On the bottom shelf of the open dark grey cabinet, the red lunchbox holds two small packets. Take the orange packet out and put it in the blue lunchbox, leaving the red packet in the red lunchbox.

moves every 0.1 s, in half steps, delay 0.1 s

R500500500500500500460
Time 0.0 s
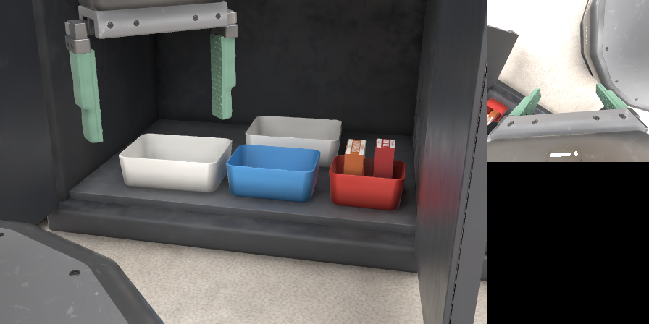C521 R481537373500600500414500449110e467387382

R499502508503492497460
R498506521508478490460
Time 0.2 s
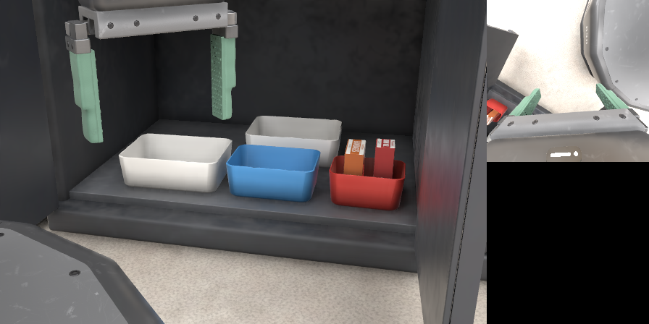C521 R481537373500600500414500448110e467387382

R501512535515462485500
R504518552520450482500
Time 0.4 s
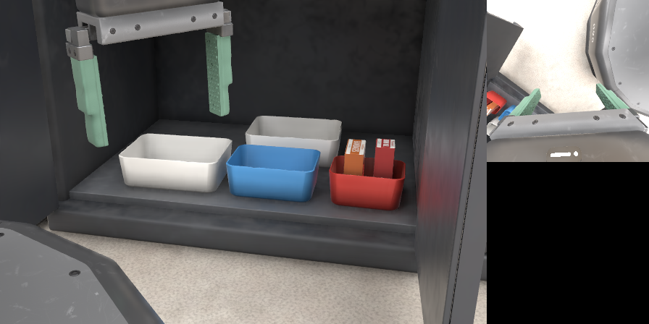C521 R481538376504600504420506440105e466388383

R512522564524444480460
R521522569524444478464
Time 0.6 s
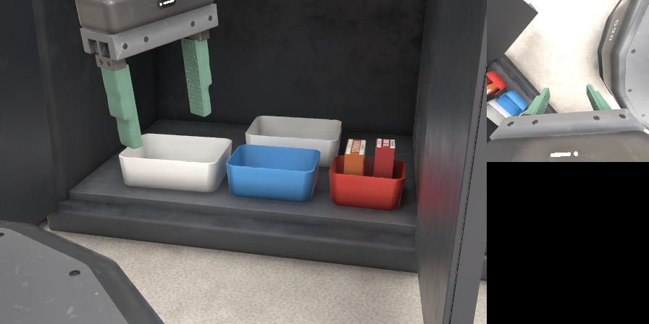C521 R482540382509599514435516426061e466390386

R534524575524444478500
R544526581523444477500
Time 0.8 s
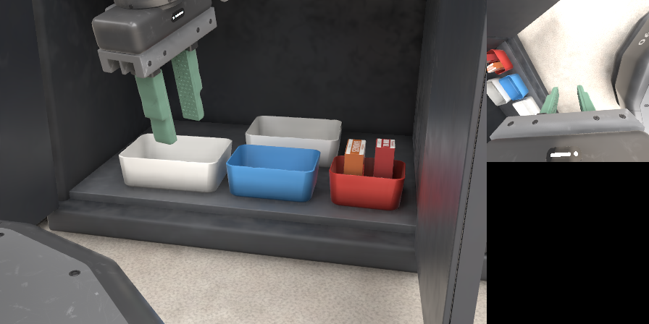C521 R484543390513596525453528416036e467395389

R553526585522446474500
R562526589521446472500
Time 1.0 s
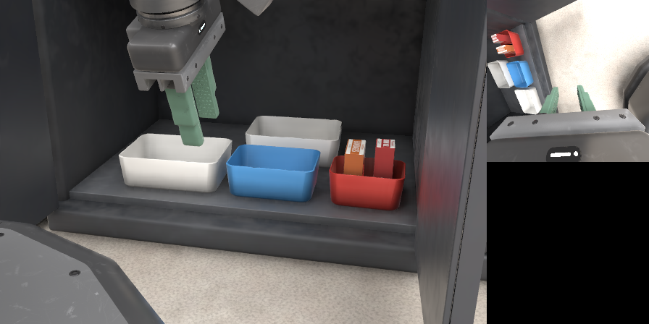C521 R490546399515593535474538411036e470400391

R570526588519448471500
R573526585516452468500
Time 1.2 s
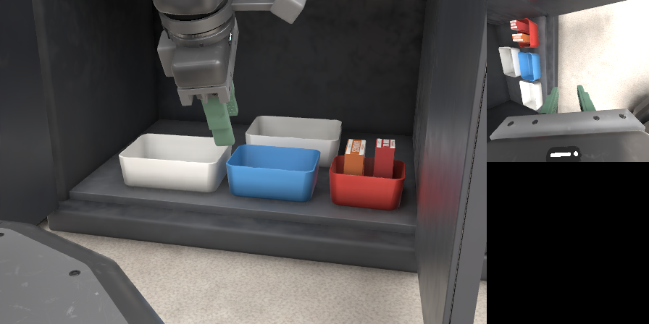C521 R497549409516588545497546411036e474405392

R576526584514454467500
R576526582510454465500
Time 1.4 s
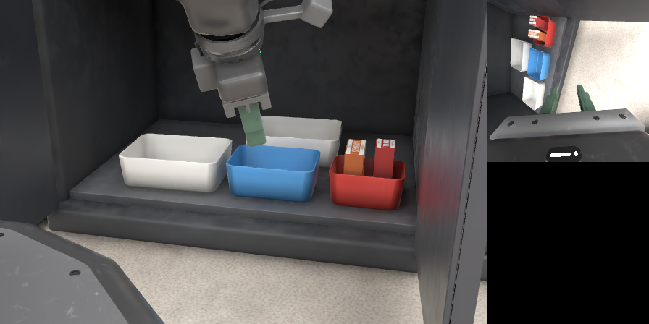C521 R504552418517583552518550415036e478411392

R577524580509454463500
R576524582508454460500
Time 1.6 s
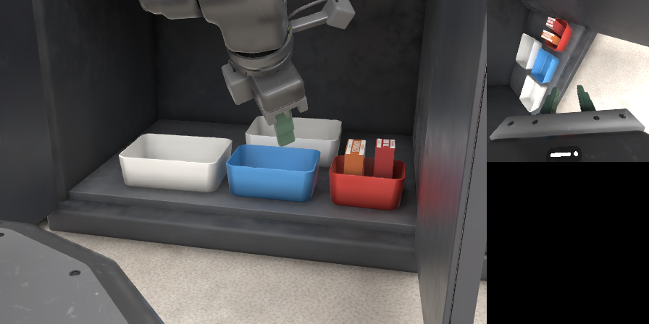C521 R512555427518579558539549422036e482417393

R576526582506456459500
R576528582505456457500
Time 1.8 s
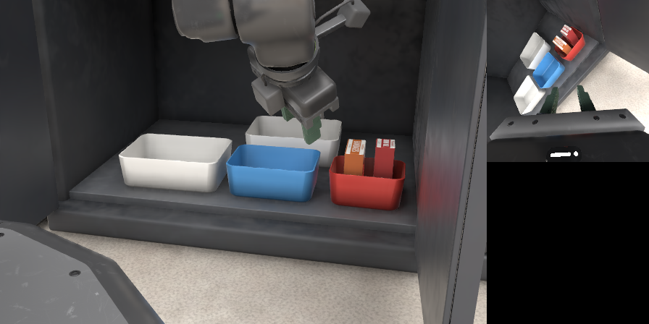C521 R520558436519575564559544432036e485424393

R573528580504456454500
R567526578504456454500
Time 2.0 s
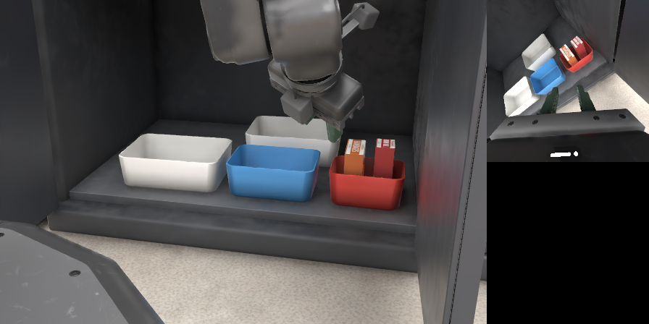C521 R528561445519570568575534444036e488432393

R557524571503460456500
R546520561501466461500
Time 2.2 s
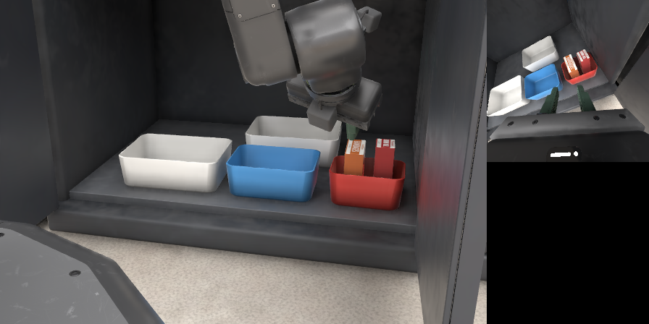C521 R536565455519565573590517461036e491444394

R535516547501474468500
R525510532501480477500
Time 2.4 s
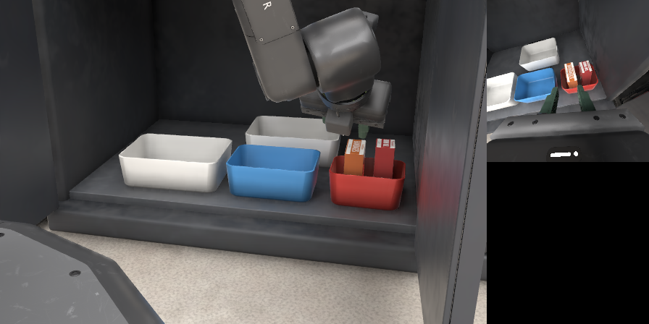C521 R539567460519564575595508469036e491447394

R514506519502488486500
R506500507500496494500
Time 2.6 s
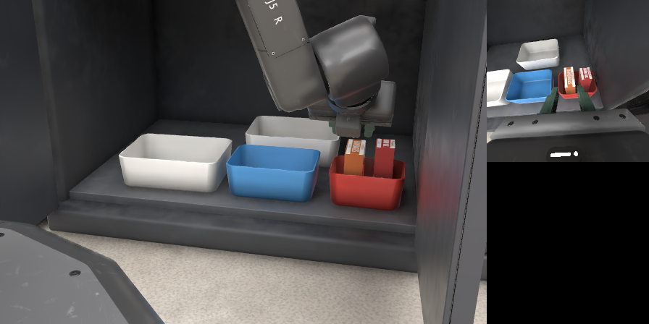C521 R541568463519562576597501475036e491452394

hold
hold
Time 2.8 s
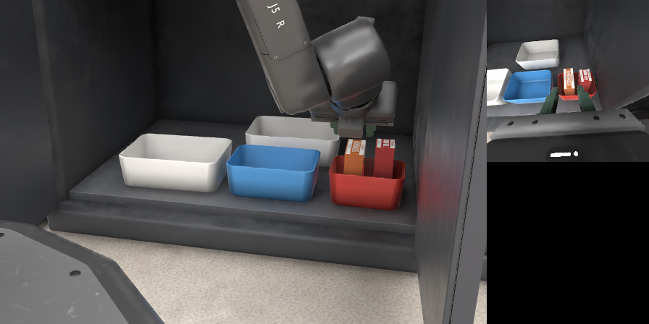C521 R541568463519562577597500476036e492453394

R502502501
R504512510
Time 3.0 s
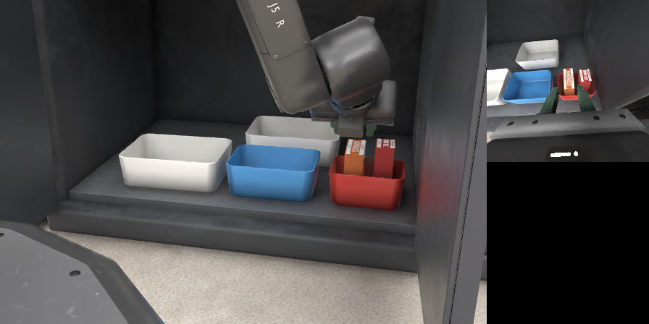C521 R541568463519562576597500476036e492453394

R509524521
R511536531
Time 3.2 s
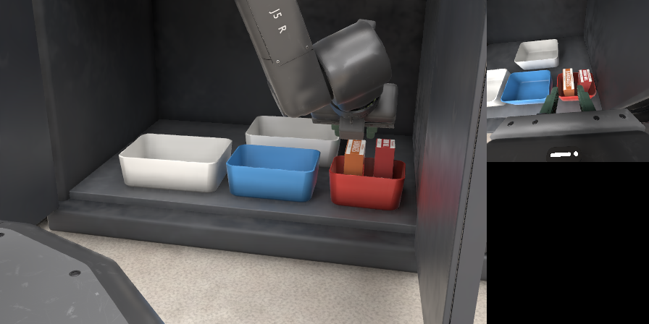C521 R542570465519562576597500476036e492455394

R512542533
R508546532
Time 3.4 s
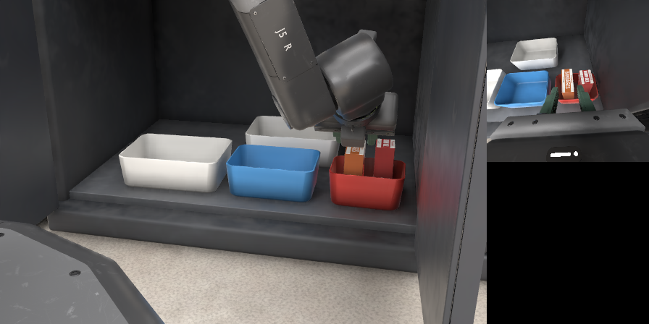C521 R543574469519562576597500476036e491460394

R507544531
R506538526
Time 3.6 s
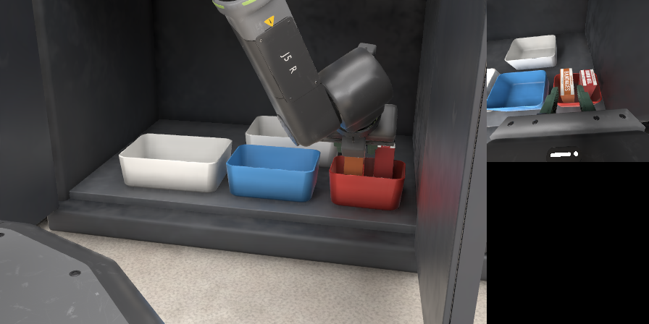C521 R544580472519562576597500476036e490468395

R505530519
R503520514
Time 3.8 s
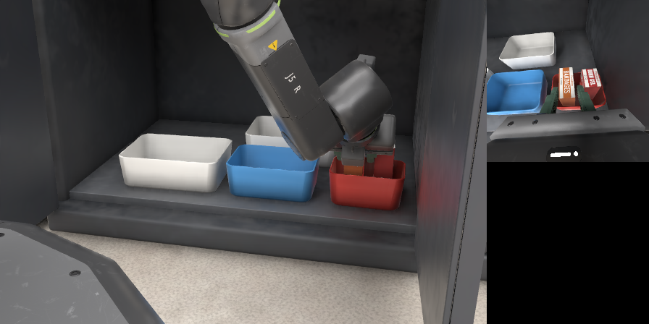C521 R545584475519562576597500476036e489475394

R502512510
hold
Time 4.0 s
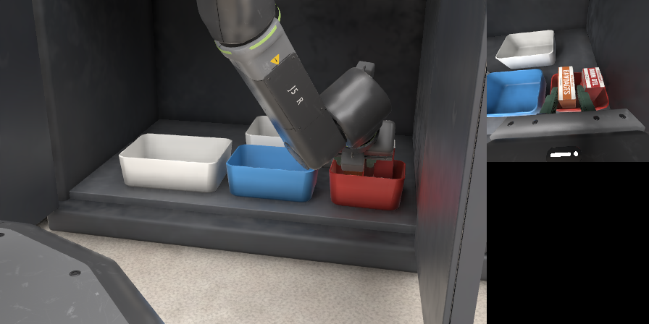C521 R545586476519562576597500476036e489481393

hold
hold
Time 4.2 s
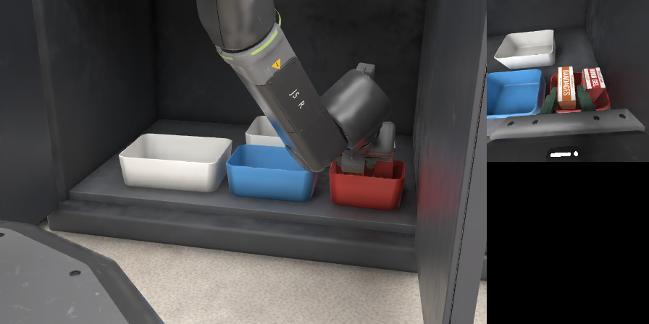C521 R545586477519562576597500476036e489482393

R498498499500500500496
hold
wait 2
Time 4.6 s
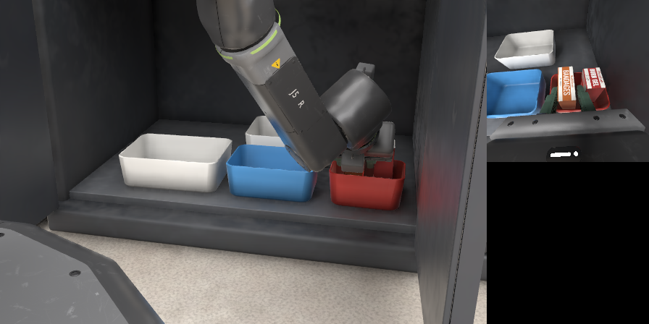C521 R545586476519562576597500476032e489481393

R500498500500500500496
hold
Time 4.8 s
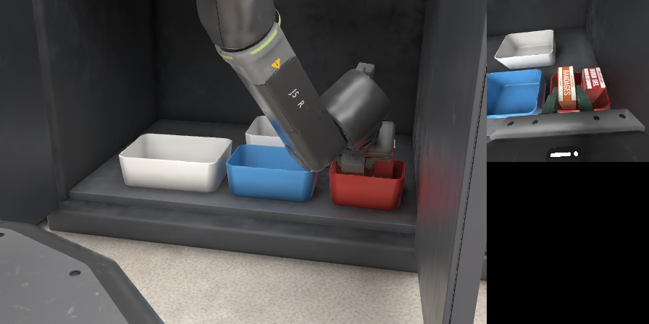C521 R545586477519562576597500476030e489481393

R501498498500500500496
hold
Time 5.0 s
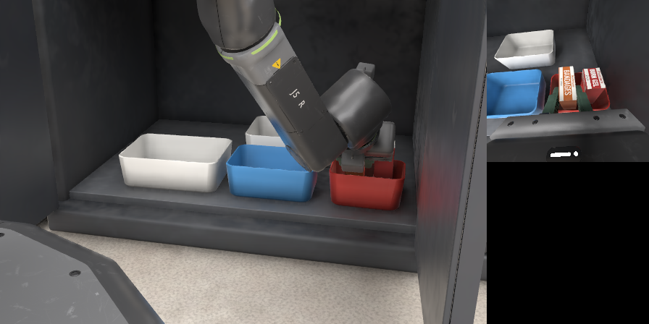C521 R545586477519562576597500476029e489481393

hold
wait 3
R498496499
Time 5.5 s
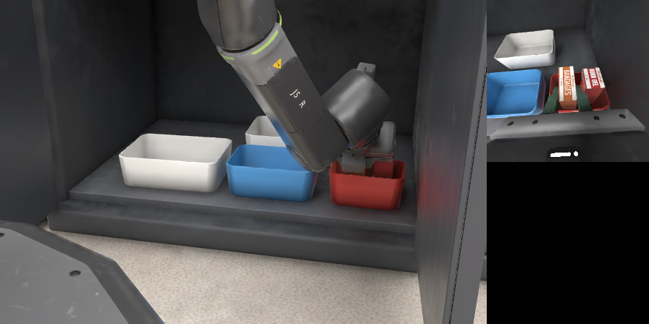C521 R545586476519562576597500476029e489481393

hold
hold
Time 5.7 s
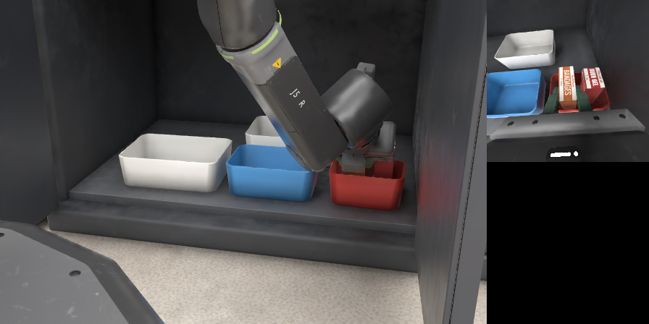C521 R545586476519562576597500476029e489481393

hold
R498480499
R498458499
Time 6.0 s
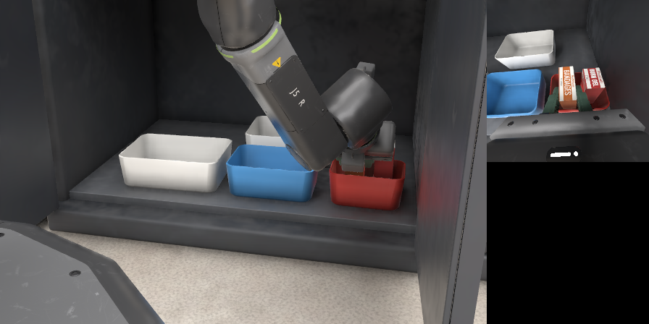C521 R545586476519562576597500476029e489479394

R500430500
R498416499
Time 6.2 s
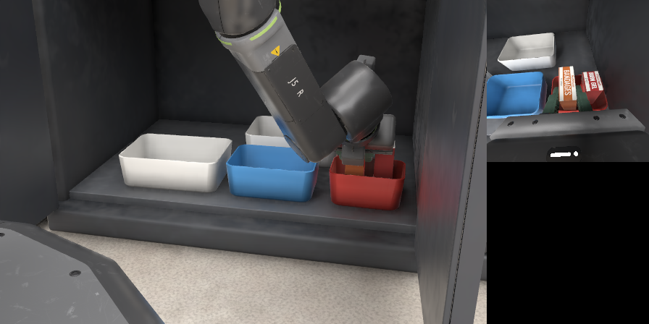C521 R545582476519562576597500476029e489476394

R495424502
R490450502500500500500
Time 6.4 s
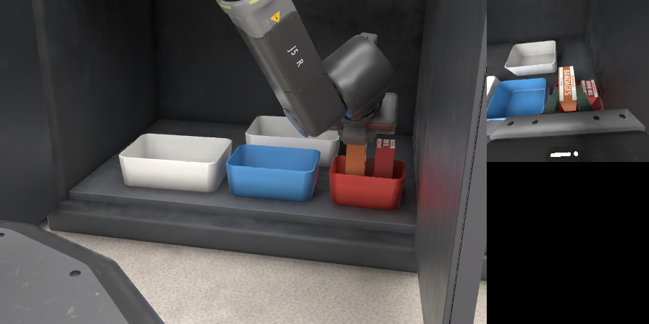C521 R545573476519562576597500476029e490466395

R483472504
R473482508
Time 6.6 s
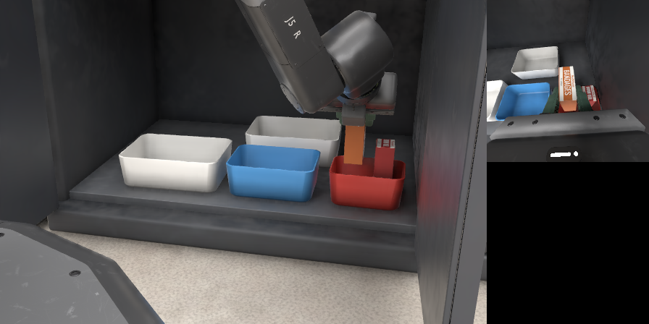C521 R544567477519562576597500476029e489460396

R450488516
R425494523
